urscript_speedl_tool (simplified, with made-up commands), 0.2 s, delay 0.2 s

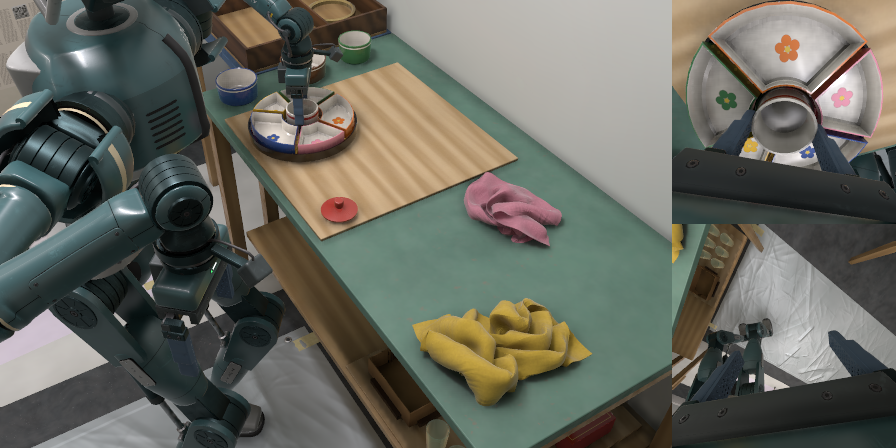R -174 666 544, 0 100 0, -23 0 -97, 110. L -108 926 1389, -1 100 -1, -6 -1 -100, 73. Base. Camera 994, -2 68 73, 100 3 0

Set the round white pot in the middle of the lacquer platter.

right: speedl(in_tool([0.000, 0.000, 0.000, 0.00, 0.00, 0.00]), a=5)
right: rq_move(0)
left: speedl(in_tool([0.001, 0.001, -0.016, 0.00, 0.00, 0.00]), a=5)
left: rq_move(62)
set_base([0.000, 0.000, 0.00])
